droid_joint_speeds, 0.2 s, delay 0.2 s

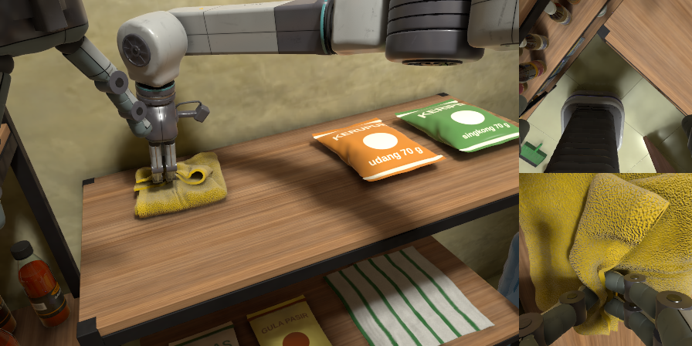R joints 80 30 -67 39 -112 76 46, 763 -333 894, 20 -1 -98, -75 64 -16, 2, tips 0 -14 147, 12 6 147, -12 5 147. L joints 86 1 -62 84 76 -116 167, 558 -73 1103, 0 0 -100, 0 -100 0, 126, tips 0 75 145, 12 -74 147, -12 -74 147. Torso joints 264. Camera 270 80 1244, 48 -71 -51, -85 -52 -9

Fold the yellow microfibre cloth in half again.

[-0.01, 0.08, -0.01, 0.13, -0.01, 0.00, 0.12, 1.00, 0.000, 0.000, 0.000, 0.000, 0.000, 0.000, 0.000, 0.000, 0.000, 0.00, 0.00, 0.00, 0.00, 0.00, 0.00, 0.00, 0.00, 0.000, 0.000, 0.000, 0.000, 0.000, 0.000, 0.000, 0.000, 0.000, 0.000]
